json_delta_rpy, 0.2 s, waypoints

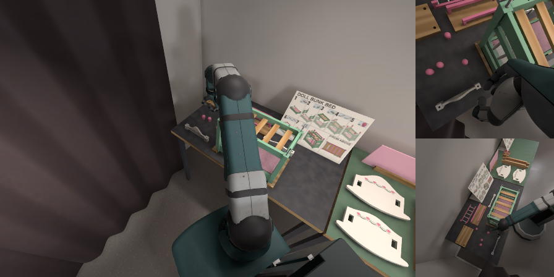R 691 -196 262, 47 42 -78, -51 -59 -62, 8, tips 18 30 106, 18 63 107, 6 43 74. Base. Camera 9 139 895, 57 -29 -77, -45 -89 0

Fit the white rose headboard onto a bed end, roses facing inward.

{"arm": {"position": {"x": 18.8, "y": 27.7, "z": -55.5}, "rotation": {"roll": 1.2, "pitch": 1.2, "yaw": -13.9}, "grip": 0.09, "thumb": {"thumb_x": 0.0, "thumb_y": 0.3, "thumb_z": 0.2}, "index": {"index_x": -0.3, "index_y": 0.8, "index_z": 0.3}, "middle": {"middle_x": -0.1, "middle_y": -0.1, "middle_z": 0.3}}, "base": {"forward": 0.1, "left": 0.0, "turn_left": 0.0}}
